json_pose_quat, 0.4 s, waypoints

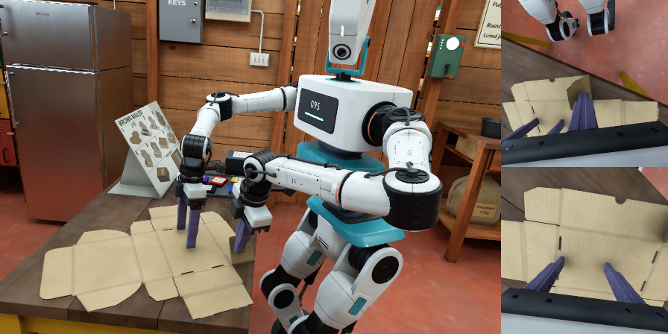R 511 2 15, 8 1 -100, -8 100 0, 92. L 401 147 46, 3 -28 -96, -8 96 -29, 0. Base. Camera 681 860 541, -36 -87 -34, -93 35 8
{"right": {"position": [0.511, 0.002, 0.015], "rotation": [0.038, -0.041, 0.998, 0.002], "gripper": 0.092}, "left": {"position": [0.401, 0.147, 0.046], "rotation": [0.007, -0.040, 0.989, -0.144], "gripper": 0.000}, "base": [0.000, 0.000, 0.000]}

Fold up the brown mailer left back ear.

{"right": {"position": [0.511, 0.002, 0.001], "rotation": [0.039, -0.040, 0.998, 0.004]}, "left": {"position": [0.442, 0.212, 0.056], "rotation": [0.017, -0.040, 0.997, -0.065]}}
